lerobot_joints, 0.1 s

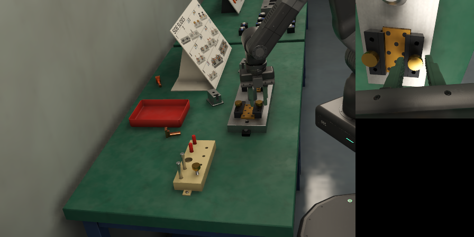R joints 22 27 114 0 39 -84, 352 -187 72, 0 0 -100, -89 46 0, 33. Torso joints 472. Base. Camera 1015 976 830, -26 -82 -51, -91 38 -15
{"j1.pos": 21.7, "j2.pos": 27.3, "j3.pos": 113.8, "j4.pos": 0.0, "j5.pos": 39.0, "j6.pos": -84.2, "grip.pos": 30, "t1.pos": 472.0, "forward.pos": 0.0, "left.pos": 0.0, "turn_left.pos": 0.0}

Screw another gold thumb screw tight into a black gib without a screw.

{"j1.pos": 21.7, "j2.pos": 27.1, "j3.pos": 113.9, "j4.pos": 0.0, "j5.pos": 39.0, "j6.pos": -85.3, "grip.pos": 0, "t1.pos": 472.1, "forward.pos": 0.0, "left.pos": 0.0, "turn_left.pos": 0.0}
